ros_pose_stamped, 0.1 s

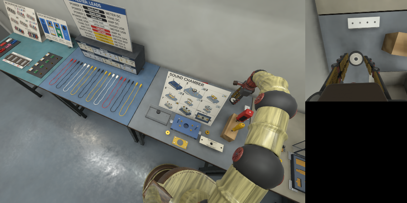R 818 44 76, 1 0 -100, -97 -23 -1, 54. Base. Camera 36 232 987, 37 29 -88, 61 -79 0
pose: {position: {x: 0.8180, y: 0.0436, z: 0.0761}, orientation: {x: -0.785, y: 0.620, z: -0.003, w: 0.002}}
gripper: {position: 0.0538}
base: {forward: 0.0000, left: 0.0000, turn_left: 0.000}

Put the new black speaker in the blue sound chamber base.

pose: {position: {x: 0.8047, y: 0.0436, z: 0.1124}, orientation: {x: -0.785, y: 0.620, z: -0.001, w: 0.000}}
gripper: {position: 0.0441}
